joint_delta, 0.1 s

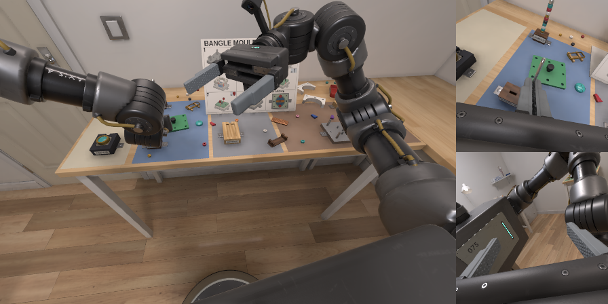R joints 74 32 -32 115 -59 47 -83, 372 -62 346, -48 86 -17, 87 46 -16, 110. L joints 114 4 -122 109 -73 -40 22, 639 101 110, 83 8 -55, 9 -100 0, 3. Torso joints 656. Base. Head -15 48. Camera 126 -21 489, 64 -17 -75, -25 -97 0

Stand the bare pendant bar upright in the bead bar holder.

R500501501500500501500500 L493543491514538470447497 B500500500
